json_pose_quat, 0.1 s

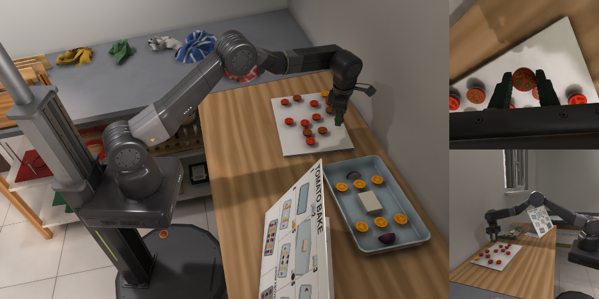R 738 286 71, 0 0 -100, -29 -96 0, 32. Base. Camera 540 -705 938, -17 69 -71, 99 11 -13
{"arm": {"position": [0.738, 0.286, 0.071], "rotation": [0.000, 0.989, -0.147, 0.001], "gripper": 0.032}, "base": [0.000, 0.000, 0.000]}

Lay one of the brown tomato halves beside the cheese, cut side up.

{"arm": {"position": [0.739, 0.285, 0.071], "gripper": 0.030}}
